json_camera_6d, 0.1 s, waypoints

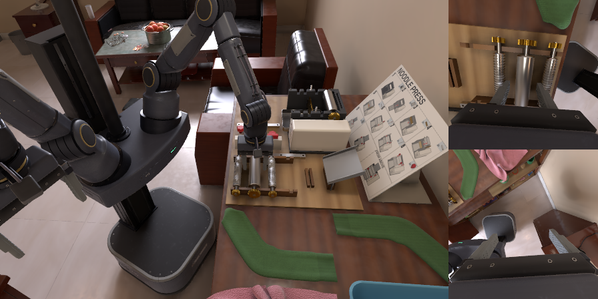R -292 118 469, 6 72 69, -52 62 -59, 110. L 105 56 959, 7 72 69, -99 -2 11, 56. Base. Camera 786, -6 -72 -69
{"right": {"position": [-0.292, 0.118, 0.469], "rotation": [0.854, 0.323, -0.407, -0.516, 0.618, -0.593], "gripper": 0.110}, "left": {"position": [0.105, 0.056, 0.959], "rotation": [-0.091, 0.694, -0.714, -0.994, -0.016, 0.111], "gripper": 0.056}, "base": [0.000, 0.000, 0.000]}

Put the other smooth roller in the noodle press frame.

{"right": {"position": [-0.291, 0.118, 0.469], "rotation": [0.854, 0.322, -0.408, -0.516, 0.618, -0.593], "gripper": 0.110}, "left": {"position": [0.106, 0.074, 0.977], "rotation": [-0.091, 0.695, -0.714, -0.994, -0.016, 0.110], "gripper": 0.056}, "base": [0.000, 0.000, -0.001]}
